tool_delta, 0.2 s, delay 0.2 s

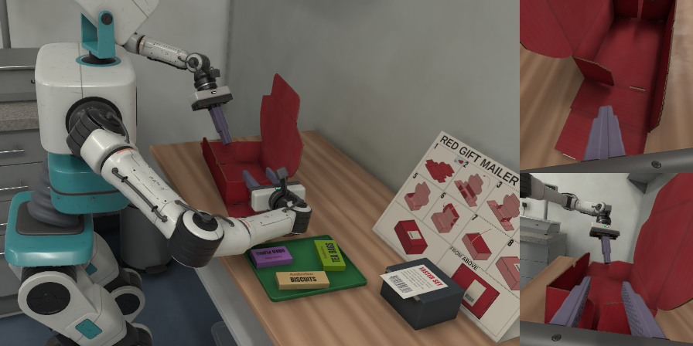R 61 668 1297, -33 10 94, 94 -5 33, 52. L -33 706 1582, 43 78 -46, -75 3 -66, 0. Base. Camera 748, 5 45 89, 100 -10 0

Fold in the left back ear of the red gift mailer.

R474506496498495504503 L458549465483486526500 B500500500
